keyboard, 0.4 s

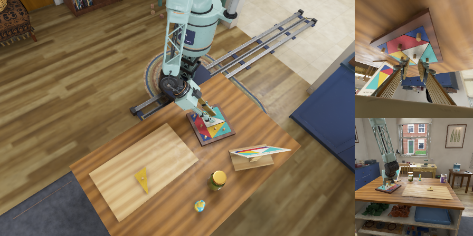R 271 1037 617, 71 69 -16, 21 1 98, 32. Base. Camera 1099, 7 86 50, 100 -9 0

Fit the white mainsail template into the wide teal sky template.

> a21 r63 w5 z40
